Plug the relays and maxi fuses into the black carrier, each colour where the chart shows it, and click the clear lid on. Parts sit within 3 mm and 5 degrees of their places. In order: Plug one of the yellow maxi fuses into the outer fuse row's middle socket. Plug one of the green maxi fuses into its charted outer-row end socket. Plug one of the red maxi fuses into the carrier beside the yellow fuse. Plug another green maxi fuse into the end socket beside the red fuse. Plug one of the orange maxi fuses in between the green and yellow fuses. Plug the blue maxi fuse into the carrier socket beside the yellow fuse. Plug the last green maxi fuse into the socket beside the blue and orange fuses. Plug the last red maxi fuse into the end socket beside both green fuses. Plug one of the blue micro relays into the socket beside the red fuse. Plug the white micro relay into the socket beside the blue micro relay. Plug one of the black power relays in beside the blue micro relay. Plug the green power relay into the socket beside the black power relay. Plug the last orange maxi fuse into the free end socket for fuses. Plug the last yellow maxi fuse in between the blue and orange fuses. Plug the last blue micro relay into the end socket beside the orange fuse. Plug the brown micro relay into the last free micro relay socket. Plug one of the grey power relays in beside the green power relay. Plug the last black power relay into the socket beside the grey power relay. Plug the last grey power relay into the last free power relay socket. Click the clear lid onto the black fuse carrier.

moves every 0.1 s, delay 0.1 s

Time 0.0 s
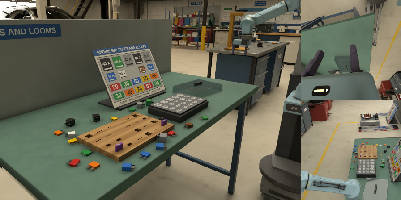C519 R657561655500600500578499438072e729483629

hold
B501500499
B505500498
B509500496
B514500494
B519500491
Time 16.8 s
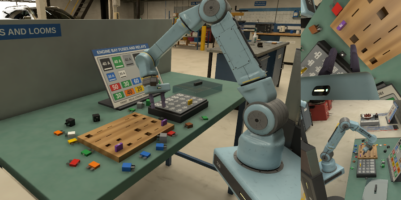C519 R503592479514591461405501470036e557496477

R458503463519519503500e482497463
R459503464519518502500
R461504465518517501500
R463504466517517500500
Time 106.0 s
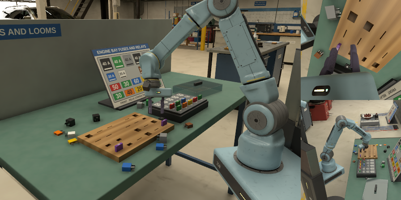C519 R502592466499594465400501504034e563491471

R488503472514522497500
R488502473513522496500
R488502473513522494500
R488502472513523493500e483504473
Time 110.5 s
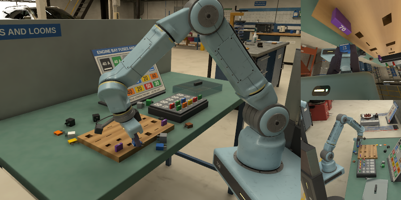C519 R490600430527595514453501588022e539499431

R511494542488469514500
R510494536488473511500
R509495532488476509500e523491536
R509496529488478507500
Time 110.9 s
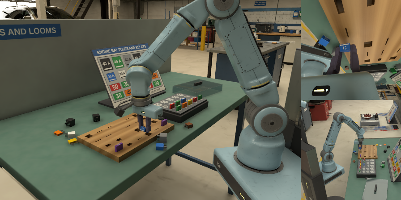C519 R495598448502600502419501558022e553490445

R510496529488478506500
R510496529487478505500
R510496529487478503500
R510496530486476502500
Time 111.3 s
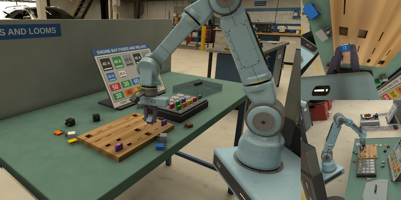C519 R499596460495598482404500528022e560489460

R512496532485475501500
R514495535484473500500
R515495538482471498500e498522548
R515495539482470496500e494527549
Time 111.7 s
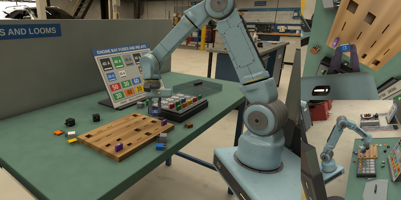C519 R504593474504592460400501491022e561494476

R516495539483470494500e490530544
R516495537484471492500
R516496536485472491500
R515497533488475490500
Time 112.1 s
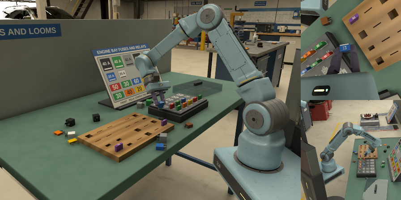C519 R510591491532577445414500449022e558506495

R513499529490477490500
R509504520493483492500
R505509511497490495500
R502508505499495498500
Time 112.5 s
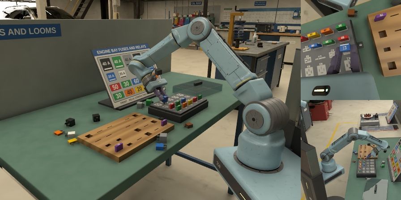C519 R516590504558563448434499425022e552517504

hold
R500501500
hold
hold
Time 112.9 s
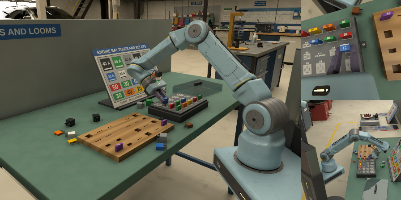C519 R516592505561562450437500422022e550519504

R500501500
R499502499500499499500
R499503499
R500505500
R501505501
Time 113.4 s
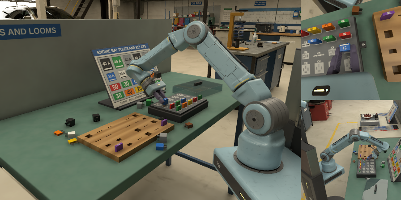C519 R516593505562561451438500422022e549520504

R500506500
R500507500
R500508500
R500509500
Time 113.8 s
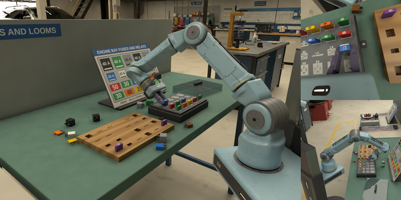C519 R516595505563561451438501422022e549521505

R500510500
R500506500
R500502500
R500500500
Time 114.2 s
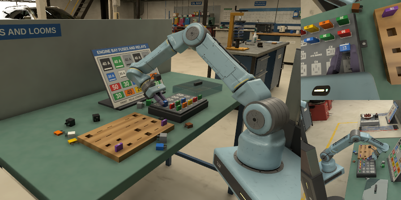C519 R516596505563560451438501422022e548521505

R500499500
hold
hold
R500499499500500500510
R500499499500500500508
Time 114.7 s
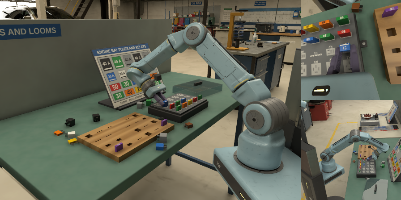C519 R516596505562561451438500422022e549521505

hold
hold
hold
R499500499
R498497500e501501502
